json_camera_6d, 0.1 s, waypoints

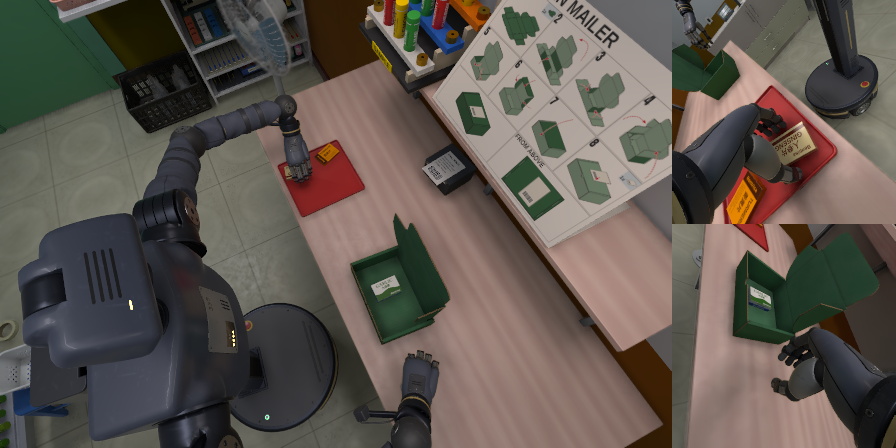R 190 364 873, 25 35 90, 17 -93 32, 29, tips 14 25 125, 21 69 125, 4 69 126, -13 70 122, -27 73 109. L -136 -188 1245, 8 40 91, -20 -89 40, 70, tips 15 -3 125, 21 -89 126, 4 -87 125, -13 -88 122, -28 -81 109. Base. Camera 1926, -7 -40 -91
{"right": {"position": [0.190, 0.364, 0.873], "rotation": [-0.953, -0.072, 0.294, 0.168, -0.934, 0.316], "gripper": 0.029, "thumb": [0.014, 0.025, 0.125], "index": [0.021, 0.069, 0.125], "middle": [0.004, 0.069, 0.126], "ring": [-0.013, 0.070, 0.122], "little": [-0.027, 0.073, 0.109]}, "left": {"position": [-0.136, -0.188, 1.245], "rotation": [-0.977, 0.211, -0.010, -0.197, -0.893, 0.404], "gripper": 0.070, "thumb": [0.015, -0.003, 0.125], "index": [0.021, -0.089, 0.126], "middle": [0.004, -0.087, 0.125], "ring": [-0.013, -0.088, 0.122], "little": [-0.028, -0.081, 0.109]}, "base": [0.000, 0.000, 0.000]}

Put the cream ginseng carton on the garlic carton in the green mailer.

{"right": {"position": [0.190, 0.365, 0.874], "rotation": [-0.954, -0.083, 0.288, 0.175, -0.934, 0.312], "gripper": 0.030, "thumb": [0.015, 0.025, 0.125], "index": [0.021, 0.070, 0.125], "middle": [0.004, 0.069, 0.126], "ring": [-0.013, 0.070, 0.122], "little": [-0.027, 0.073, 0.109]}, "left": {"position": [-0.136, -0.186, 1.248], "rotation": [-0.977, 0.213, -0.015, -0.201, -0.891, 0.408], "gripper": 0.059, "thumb": [0.015, -0.007, 0.125], "index": [0.021, -0.084, 0.126], "middle": [0.004, -0.080, 0.125], "ring": [-0.013, -0.080, 0.122], "little": [-0.028, -0.072, 0.109]}, "base": [0.001, 0.000, -0.001]}
